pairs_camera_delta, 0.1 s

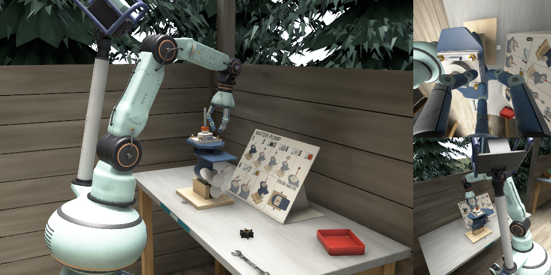R 48 -37 1718, -17 98 8, 97 18 -13, 19, tips 0 -18 147, 15 9 147, -15 9 147. Base. Camera 1313, 0 -98 -20

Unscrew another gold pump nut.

position x=-14 y=-3 z=+13 rotation rx=-6.4 ry=+23.6 rz=-0.9 grip=+1 thumb thumb_x=+0 thumb_y=+0 thumb_z=-1 index index_x=+1 index_y=+1 index_z=+1 middle middle_x=-1 middle_y=-1 middle_z=+1 | base forward=+0 left=+0 turn_left=+0.0
